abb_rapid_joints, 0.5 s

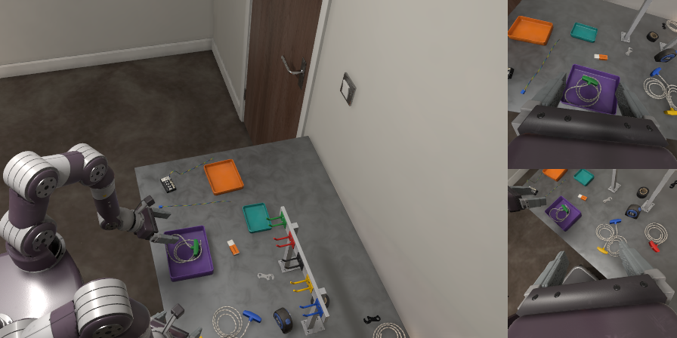R joints 0 1 51 126 133 41 2, 356 -82 322, 47 48 -74, 72 -70 0, 94. L joints 33 22 88 72 147 53 -1, 424 310 181, 79 -1 -62, -1 -100 1, 92. Torso joints 905. Camera 269 -614 1616, 27 58 -77, 93 -35 7
T_ROB_R: MoveAbsJ [0.2,0.8,51.4,126.1,132.6,41.0,1.9], vmax, fine, tool0;
T_ROB_R: g_MoveTo 94.0;
T_ROB_L: MoveAbsJ [33.2,21.6,87.8,72.0,146.6,53.0,-0.6], vmax, fine, tool0;
T_ROB_L: g_MoveTo 92.2;
Set_torso [905.5];

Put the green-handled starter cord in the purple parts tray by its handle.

T_ROB_R: MoveAbsJ [0.2,0.7,51.4,126.2,132.7,41.0,1.8], vmax, fine, tool0;
T_ROB_L: MoveAbsJ [34.0,20.8,87.7,72.9,145.3,53.4,-0.3], vmax, fine, tool0;
